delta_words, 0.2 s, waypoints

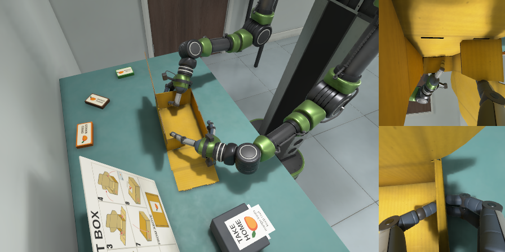R -78 689 675, -49 86 -15, -26 1 96, 13, tips 0 -15 128, 12 15 130, -12 14 129. L 24 649 495, -45 34 83, -90 -16 -42, 126, tips 0 75 145, 12 -74 147, -12 -74 146. Base. Camera 714, 2 78 62, 100 -2 0

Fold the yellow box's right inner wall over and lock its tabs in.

R left 7 tipleft 1 close 3t500503500i500498500m500500500 L right 4 down 15 away 4 tipaway 2 tipright 4 close 9t500488505i500501500m500500500 B500500500
